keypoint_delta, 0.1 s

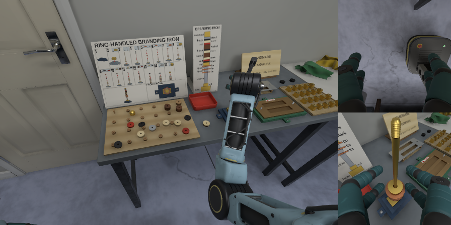R 295 359 510, 41 53 74, 88 0 -48, 39, tips 19 -28 131, 19 28 131, -19 27 131, -19 -28 131. L -402 514 37, 0 100 0, 98 0 21, 112, tips 19 66 131, 19 -66 131, -19 -66 131, -19 66 131. Base. Head -12 45. Camera 1302, 0 71 71, 100 0 0

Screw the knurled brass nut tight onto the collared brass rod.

R525499490446501503449501535t500499500i500500500m500500500r500501500 L500500500500500500500500500 B500500500
